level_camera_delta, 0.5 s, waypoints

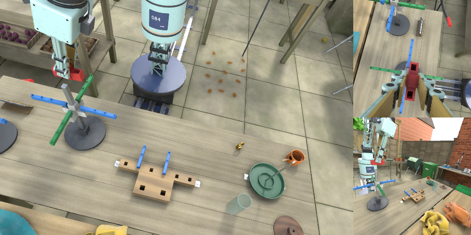R -264 495 478, -28 96 7, 19 -2 98, 25. Base. Camera 1679, 10 83 55, 99 -12 0

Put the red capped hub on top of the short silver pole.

R478526488499503503475 B500500500
